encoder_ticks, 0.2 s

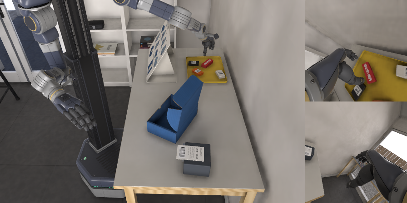R joints -19 2 50 116 43 -58 -41, 501 -290 1110, 58 7 -81, 81 11 58, 88, tips 15 -5 125, 21 98 126, 4 98 125, -12 99 122, -28 99 105. L joints 29 71 118 68 -76 -17 -7, 246 702 908, -1 5 -100, 21 -98 -5, 70, tips 15 -5 125, 24 -89 126, 6 -89 125, -10 -40 66, -21 -39 60. Torso joints 738. Base. Camera 1172 -515 1768, -60 47 -65, 65 76 -5
1828,2066,2619,3371,2538,1384,1580,88,15,-5,125,21,98,126,4,98,125,-12,99,122,-28,99,105,2382,2855,3396,2817,1186,1851,1973,70,15,-5,125,24,-89,126,6,-89,125,-10,-40,66,-21,-39,60,738,0,0,2048

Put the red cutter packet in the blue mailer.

1828,2066,2619,3371,2539,1384,1580,88,15,-5,125,21,98,126,4,98,125,-12,99,122,-28,99,105,2382,2855,3396,2817,1187,1850,1973,96,15,12,123,24,-106,124,6,-107,125,-10,-40,66,-21,-39,60,738,0,0,2048
